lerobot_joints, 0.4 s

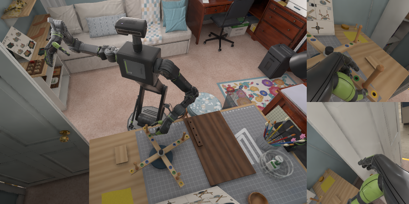R joints 81 86 -20 112 -77 85 -89, 371 -337 1386, 40 77 -49, 84 -52 -13, 96, tips 15 -12 123, 21 106 124, 4 106 125, -13 107 122, -28 104 102. L joints -17 39 22 128 69 -57 46, 407 264 996, 24 -78 -57, -95 -31 2, 30, tips 15 -16 125, 15 -79 126, 7 -44 74, -10 -41 65, -22 -39 59. Torso joints 465. Base. Camera 854 493 1970, -54 -26 -80, -39 92 -3
{"right_j1.pos": 81.4, "right_j2.pos": 86.0, "right_j3.pos": -19.9, "right_j4.pos": 112.1, "right_j5.pos": -76.9, "right_j6.pos": 85.1, "right_j7.pos": -89.2, "right_grip.pos": 100, "right_thumb_x.pos": 14.9, "right_thumb_y.pos": -12.0, "right_thumb_z.pos": 123.1, "right_index_x.pos": 21.1, "right_index_y.pos": 105.6, "right_index_z.pos": 124.2, "right_middle_x.pos": 3.9, "right_middle_y.pos": 106.3, "right_middle_z.pos": 125.3, "right_ring_x.pos": -12.5, "right_ring_y.pos": 106.7, "right_ring_z.pos": 121.6, "right_little_x.pos": -28.1, "right_little_y.pos": 104.4, "right_little_z.pos": 102.2, "left_j1.pos": -16.7, "left_j2.pos": 38.9, "left_j3.pos": 22.2, "left_j4.pos": 127.9, "left_j5.pos": 68.8, "left_j6.pos": -56.8, "left_j7.pos": 46.5, "left_grip.pos": 32, "left_thumb_x.pos": 15.3, "left_thumb_y.pos": -16.0, "left_thumb_z.pos": 124.8, "left_index_x.pos": 15.2, "left_index_y.pos": -79.1, "left_index_z.pos": 125.6, "left_middle_x.pos": 6.6, "left_middle_y.pos": -43.6, "left_middle_z.pos": 74.0, "left_ring_x.pos": -9.8, "left_ring_y.pos": -40.5, "left_ring_z.pos": 64.6, "left_little_x.pos": -21.6, "left_little_y.pos": -39.4, "left_little_z.pos": 59.2, "t1.pos": 464.5, "forward.pos": 0.0, "left.pos": 0.0, "turn_left.pos": 0.0}

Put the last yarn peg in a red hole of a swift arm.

{"right_j1.pos": 81.4, "right_j2.pos": 86.0, "right_j3.pos": -19.9, "right_j4.pos": 112.1, "right_j5.pos": -77.0, "right_j6.pos": 85.1, "right_j7.pos": -89.2, "right_grip.pos": 100, "right_thumb_x.pos": 14.9, "right_thumb_y.pos": -12.0, "right_thumb_z.pos": 123.1, "right_index_x.pos": 21.1, "right_index_y.pos": 105.6, "right_index_z.pos": 124.3, "right_middle_x.pos": 3.9, "right_middle_y.pos": 106.3, "right_middle_z.pos": 125.3, "right_ring_x.pos": -12.6, "right_ring_y.pos": 106.7, "right_ring_z.pos": 121.6, "right_little_x.pos": -28.2, "right_little_y.pos": 104.3, "right_little_z.pos": 102.2, "left_j1.pos": -17.6, "left_j2.pos": 46.4, "left_j3.pos": 37.6, "left_j4.pos": 127.3, "left_j5.pos": 83.0, "left_j6.pos": -64.7, "left_j7.pos": 47.2, "left_grip.pos": 41, "left_thumb_x.pos": 15.4, "left_thumb_y.pos": -9.7, "left_thumb_z.pos": 124.6, "left_index_x.pos": 15.3, "left_index_y.pos": -84.7, "left_index_z.pos": 125.4, "left_middle_x.pos": 6.6, "left_middle_y.pos": -43.6, "left_middle_z.pos": 73.9, "left_ring_x.pos": -9.8, "left_ring_y.pos": -40.6, "left_ring_z.pos": 65.4, "left_little_x.pos": -21.3, "left_little_y.pos": -39.3, "left_little_z.pos": 58.9, "t1.pos": 464.5, "forward.pos": 0.0, "left.pos": 0.1, "turn_left.pos": 0.0}
